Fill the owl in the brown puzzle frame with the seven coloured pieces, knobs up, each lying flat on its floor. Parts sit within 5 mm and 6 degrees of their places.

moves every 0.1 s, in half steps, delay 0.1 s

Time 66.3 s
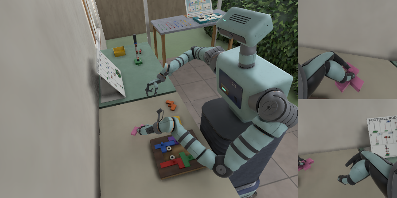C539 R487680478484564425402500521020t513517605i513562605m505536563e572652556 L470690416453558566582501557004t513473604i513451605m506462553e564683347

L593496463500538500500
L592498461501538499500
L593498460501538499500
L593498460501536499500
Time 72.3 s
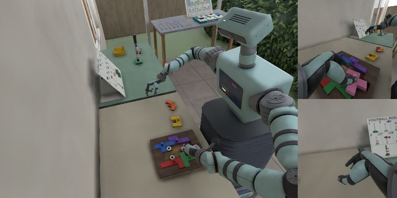C539 R487680478484564425402500521020t513517605i513562605m505536563e572652556 L535689382521570568595500470019t513483605i513438606m506464563e582615298

hold
L503510511491500494500t500498500i500502500
L502522524483500489500t500495499i500504499
L502526524480500486500t500491498i501508498m500500498
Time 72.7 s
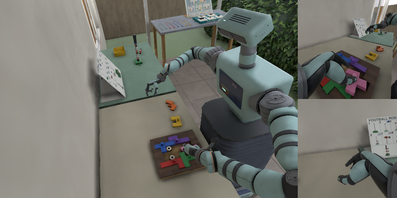C539 R487680478484564425402500521020t513517605i513562605m505536563e572652556 L535691383523571566595497470019t513482605i513438606m506464563e581617298

L503526520480500486500t500499500i500501500m499500500
L503524511489500492500
L506520503t500504501
L504510499
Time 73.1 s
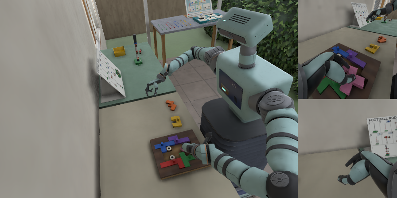C539 R487680478484564425402500521020t513517605i513562605m505536563e572652556 L535697387530576557594484471013t513478604i513442605m505464562e575623300

hold
L503498500
hold
Lt500496500i500503500
Lt500494500i500505500
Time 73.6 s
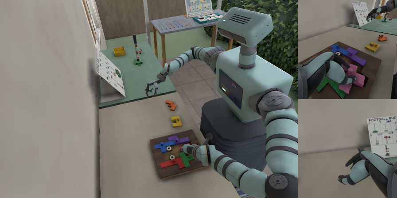C539 R487680478484564425402500521020t513517605i513562605m505536563e572652556 L536699387530577557595484471016t513480605i513441605m505464562e576624300

Lt500494500i500505500
Lt500495500i500505500
Lt500495500i500505500
Lt500495500i500505500
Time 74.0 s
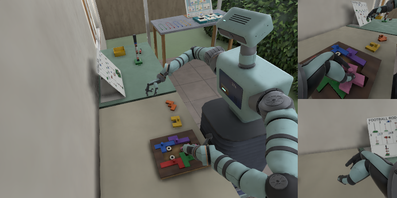C539 R487680478484564425402500521020t513517605i513562605m505536563e572652556 L536699387530577557595484471007t513475605i513445605m505464562e576624300

Lt500495500i501506500
Lt500498499i500503499
Lt500495498i501506498m500500499
Lt500492497i501509497m501500497
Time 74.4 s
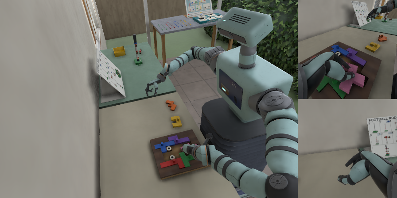C539 R487680478484564425402500521020t513517605i513562605m505536563e572652556 L536699387530577557595485471003t513472605i513449606m505464562e576624300

Li501508497
L501488501t501491497i501508497m500500497
L501476501m500500497
L503464500
